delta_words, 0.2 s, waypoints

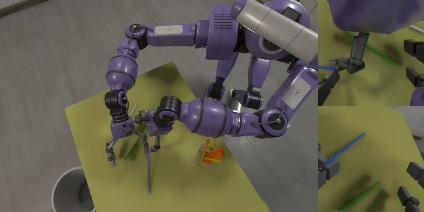R -159 795 122, 16 60 -78, -95 -11 -29, 127. L -94 800 217, -40 91 -11, -26 0 97, 128. Camera 835, -5 91 40, 100 5 0

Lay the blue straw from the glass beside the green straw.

R left 4 down 11 away 2 tipaway 2 ccw 1 tipleft 1 L left 7 down 9 away 3 tipaway 3 ccw 1
